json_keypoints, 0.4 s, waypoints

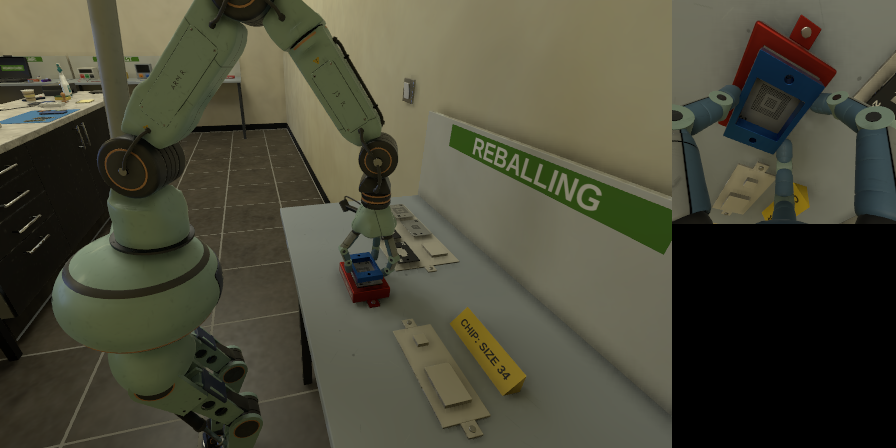R 387 -227 915, 0 0 -100, 98 -21 0, 65, tips 0 -51 147, 31 17 146, -30 18 146. Base. Camera 45 -749 1352, 38 79 -48, 90 -43 1
{"arm": {"points": [387.1, -226.8, 1034.6, 346.0, -218.0, 914.4, 429.0, -236.1, 914.7], "thumb": [0.0, -51.4, 146.6], "index": [30.7, 17.4, 146.0], "middle": [-29.9, 17.8, 146.0]}, "base": [0.0, 0.0, 0.000]}

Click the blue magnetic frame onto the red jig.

{"arm": {"points": [387.3, -227.0, 1028.7, 353.2, -219.9, 908.6, 422.0, -234.3, 908.8], "thumb": [0.0, -38.9, 145.5], "index": [29.2, 9.7, 144.8], "middle": [-26.6, 8.5, 144.0]}, "base": [-0.7, 0.4, 0.000]}
